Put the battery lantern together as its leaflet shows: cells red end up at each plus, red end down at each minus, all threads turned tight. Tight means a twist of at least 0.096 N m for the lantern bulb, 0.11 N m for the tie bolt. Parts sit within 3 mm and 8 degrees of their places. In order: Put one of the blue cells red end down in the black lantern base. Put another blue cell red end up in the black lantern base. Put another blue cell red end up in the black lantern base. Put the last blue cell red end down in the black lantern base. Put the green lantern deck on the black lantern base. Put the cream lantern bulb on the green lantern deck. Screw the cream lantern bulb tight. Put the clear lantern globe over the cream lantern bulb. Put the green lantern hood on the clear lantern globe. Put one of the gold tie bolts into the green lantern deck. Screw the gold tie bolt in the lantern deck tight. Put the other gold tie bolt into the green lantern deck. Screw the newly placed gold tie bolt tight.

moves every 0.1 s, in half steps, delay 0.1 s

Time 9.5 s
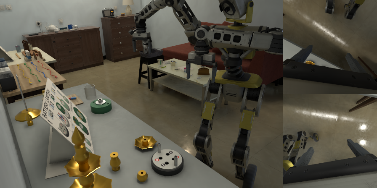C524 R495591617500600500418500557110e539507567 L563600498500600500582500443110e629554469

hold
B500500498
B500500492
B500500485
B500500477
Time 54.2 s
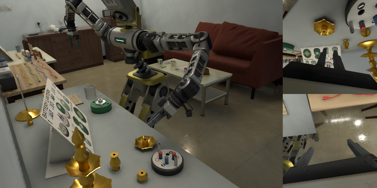C524 R363591689500600500434500575110e393507629 L498625454427568502481482404022e568555513

L450494621480546505500e520484528
L445492616478548507500
L440494612475548509500
L437496610473550510520
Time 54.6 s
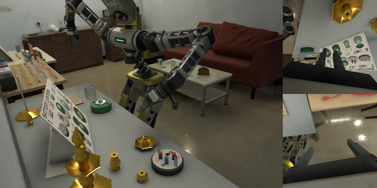C524 R363591689500600500434500575110e393507629 L488623478427567514454468417022e571552517

L432496606472552512500
L426496600469556515500
L421496596467558516500
L417498594467558518500
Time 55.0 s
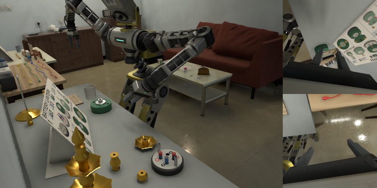C524 R363591689500600500434500575110e393507629 L473622501430565528431447451042e569554514

L415500591466558521500
L414500589466558521500
L413498587466558521500
L415500586466558521500e399568443
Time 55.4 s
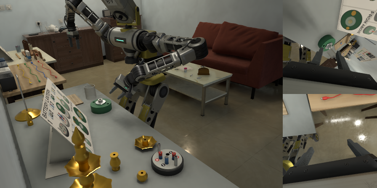C524 R363591689500600500434500575110e393507629 L451622524437565543431428507042e553570499

L415500586463558520500
L414502584463558520500
L412504583464558522500
L413506580464560522500
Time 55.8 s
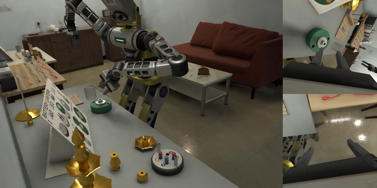C524 R363591689500600500434500575110e393507629 L434623541447568550452427549042e532580491

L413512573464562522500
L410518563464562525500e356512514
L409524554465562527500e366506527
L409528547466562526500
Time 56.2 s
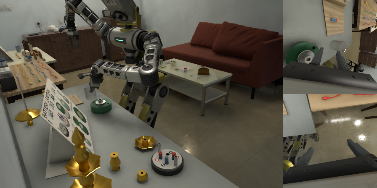C524 R363591689500600500434500575110e393507629 L414625557459575553496441581042e499587491

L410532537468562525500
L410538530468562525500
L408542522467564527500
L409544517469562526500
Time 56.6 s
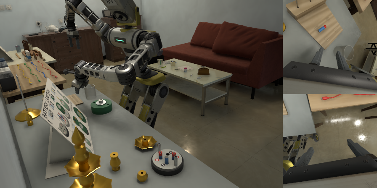C524 R363591689500600500434500575110e393507629 L394633566470581550546466582042e473588501

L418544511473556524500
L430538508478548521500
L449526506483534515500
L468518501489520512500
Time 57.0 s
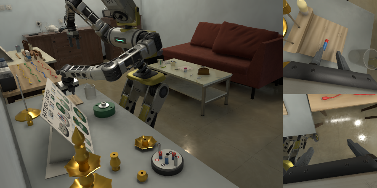C524 R363591689500600500434500575110e393507629 L376642569476586544581493558042e456588517

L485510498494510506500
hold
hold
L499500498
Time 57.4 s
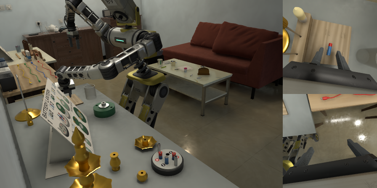C524 R363591689500600500434500575110e393507629 L372644569477588542587500549042e452588522

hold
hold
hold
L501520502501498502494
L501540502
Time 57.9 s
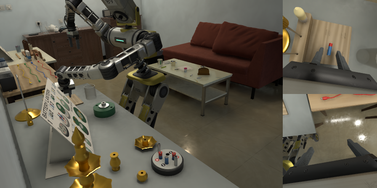C524 R363591689500600500434500575110e393507629 L372644569476588542587500549042e452588522

L500544500500498500500
L498534501
L500520500
hold
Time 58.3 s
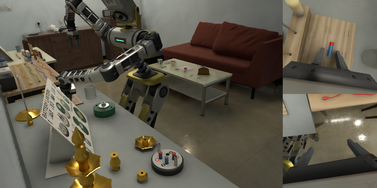C524 R363591689500600500434500575110e393507629 L372652569475587542586500550036e453592524

hold
L500500500500500500464
hold
hold
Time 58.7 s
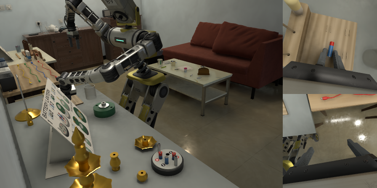C524 R363591689500600500434500575110e393507629 L372653569475587542586500550013e453592524

hold
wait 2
L502476499
L510450501503496498500
L534426505514480489500
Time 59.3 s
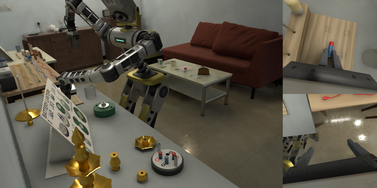C524 R363591689500600500434500575110e393507629 L372651569475587542586500550013e453591523

L560414510524464482500
L577408511530458477500
L585408511535454473500
L588412509537450472500
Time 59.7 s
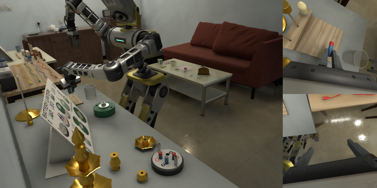C524 R363591689500600500434500575110e393507629 L386630571474582551568478570013e465586506

L589414503539450471500
L592420492541448472500
L593430480543446471500
L595442464545444470500
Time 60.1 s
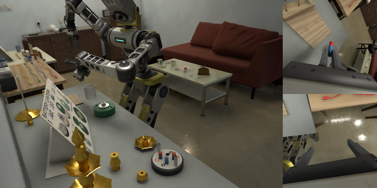C524 R363591689500600500434500575110e393507629 L403614571468573561535449579013e479584496

L595454453546444471500
L592468440545444474500
L588480429545446474500e672478497
L587488420545446474500
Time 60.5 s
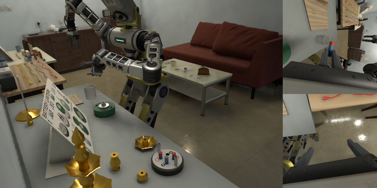C524 R363591689500600500434500575110e393507629 L424604561454559566490422562013e511583489

L586494416546446476500
L585496414546446476500
L584498412545446477500
L583498411544446475500
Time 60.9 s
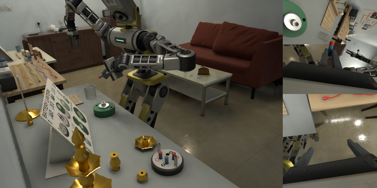C524 R363591689500600500434500575110e393507629 L443602543437547562456413521013e549571497

L584498408544446475500e587410587
L586500407543446478500
L587500408543446478500
L587502408544448475500
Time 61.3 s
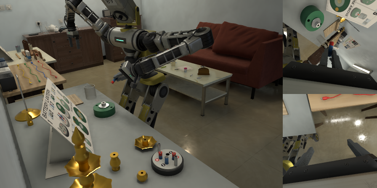C524 R363591689500600500434500575110e392507629 L462601523421541546443423471013e570552516

L587504406544448475500
L586508404541448479500
L582514402539450480500e503478524
L576522399537454484500
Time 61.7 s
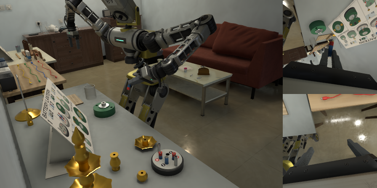C524 R363591689500600500434500575110e392507629 L484602500413544524455453424013e575540530

L569528396532458487500
L561536394529462489500
L556542392525464491500
L548548392518468496500
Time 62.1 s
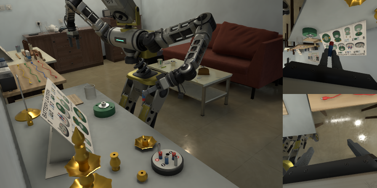C524 R363591689500600500434500575110e392507629 L497608480413547510476475406013e573540527

L542554394515472498500
L537556392513476499500
L534558392512476500500
L534560392512476500500
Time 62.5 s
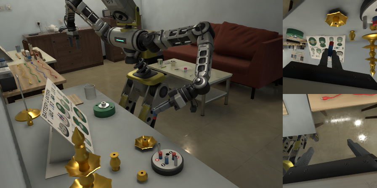C524 R363591689500600500434500575110e392507629 L507619456413549498496489401013e568550515

L533560395512476500500
L528556409509480499500
L521552428507484500500
L512544455503490501500
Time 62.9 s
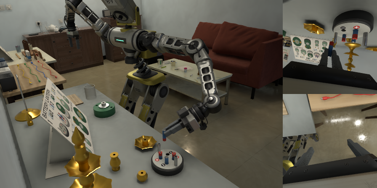C524 R363591689500600500434500575110e392507629 L516633432414549487514499401013e555572501

L503538482500496500500
L500524496
hold
hold
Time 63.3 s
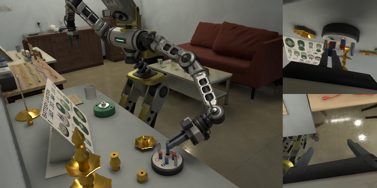C524 R363591689500600500434500575110e392507629 L517639428414549484518500402013e550578499

hold
L499500498
hold
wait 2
L500502500500498500500
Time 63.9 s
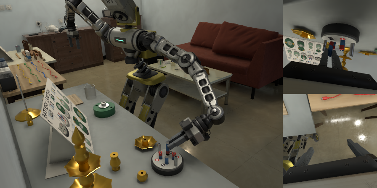C524 R363591689500600500434500575110e393507629 L517639428414549484518500402013e550578499

L500508500
L501510502
L500510500502500499500
L500510500
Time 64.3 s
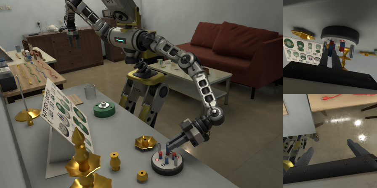C524 R363591689500600500434500575110e393507629 L517641428414549484519500402013e550579499

L498512501
L500512500
L500512500
L500512500
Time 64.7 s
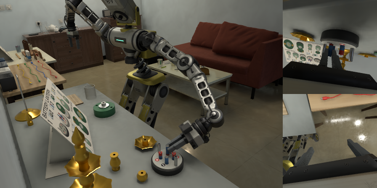C524 R363591689500600500434500575110e393507629 L517643428415549484519500402013e548581498

L500510500
L500510500500500500510
L500508500500500500509
hold
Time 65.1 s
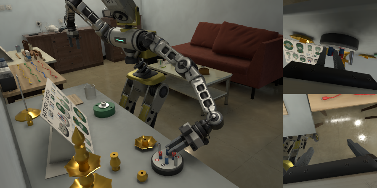C524 R363591689500600500434500575110e393507629 L517646428415550484519500402022e547584498

hold
hold
hold
L500476500
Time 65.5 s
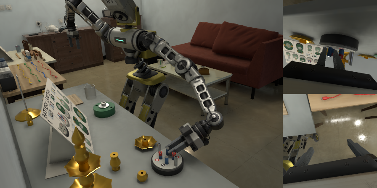C524 R363591689500600500434500575110e393507629 L517646428415549484519500402022e546584498

L498452504
L488434522506510499500
L469432545511524495500
L449456574518538491500
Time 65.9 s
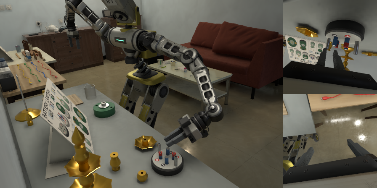C524 R363591689500600500434500575110e393507629 L514635431414551490513503401022e553575499

L435486597524548490500
L432500606526552489500
L430502607523554488500
L432502606517554485500
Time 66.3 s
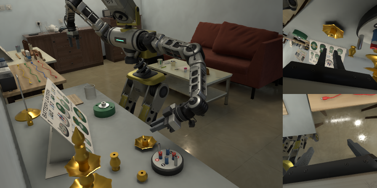C524 R363591689500600500434500575110e393507629 L500631452422556529479520404022e555569501

L435502604511554484532
L436502601503554486500
L436502598496554486500
L435504597487554487500e477502486
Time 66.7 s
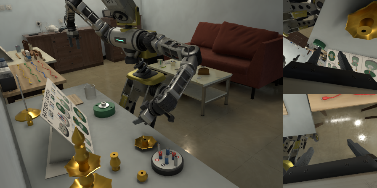C524 R363591689500600500434500575110e393507629 L484632478452563561442530424054e551571498

L438504593478552488500e471502483
L436504590472552489500e465506482
L434506588470550490500
L435508585466548495500
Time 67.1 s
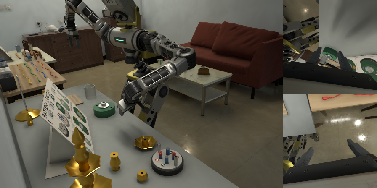C524 R363591689500600500434500575110e393507629 L471633496480576561420524444054e545572495

L435508585464546499500
L432508584461546501500
L430510581460544504500
L429510579459542506500
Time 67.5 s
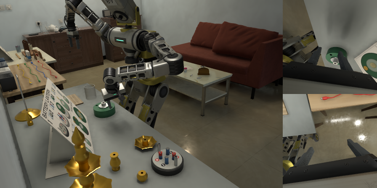C524 R363591689500600500434500575110e393507629 L456635515500592540405513471054e531575490

L428508578459542509500e382508491
L435506569461536510500
L446504557466530509500
L463504542475522506500
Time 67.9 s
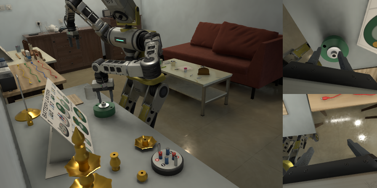C524 R363591689500600500434500575110e393507629 L440636532501600507400501501054e500578488

L475502528486514504500
L487502513494508501500
L497500502498502501500
hold
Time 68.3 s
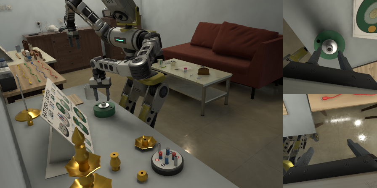C524 R363591689500600500434500575110e393507629 L436637536500600500400500508054e492579490

hold
hold
L503518501499500498492
L503534501499502498500
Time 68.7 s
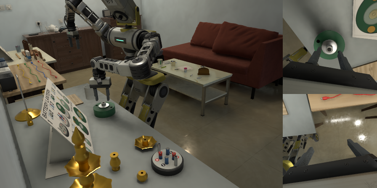C524 R363591689500600500434500575110e392507629 L436637536499600500400499507054e493579490

L502534499
L500528500
L500516500
L500504500
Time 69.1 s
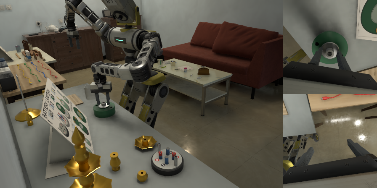C524 R363591689500600500434500575110e392507629 L437644536500600500400500508046e493582491

hold
L500500500500500500460
L500500500500500500460
L500500500500500500471
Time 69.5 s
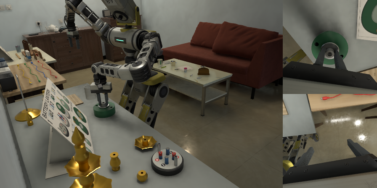C524 R363591689500600500434500575110e392507629 L437644536500600500400500508024e493582491

hold
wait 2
L504478495
L511458484500502500500
L529460449500508500500
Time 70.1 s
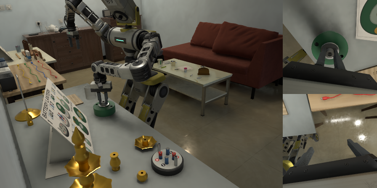C524 R363591689500600500434500575110e392507629 L437641535500600500400500509024e493581490

L548470418502514499500
L561478401502516499500
L564482399500518500500e610466495
L563482397498518501500
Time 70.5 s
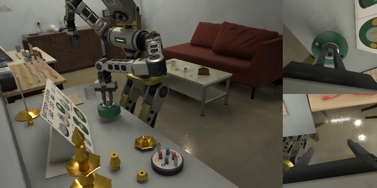C524 R363591689500600500434500575110e392507629 L449635516500600501402500519024e511575487

L563482397500516500500
L563482397499516498500
L563484397499518498500
L563484397500518500500
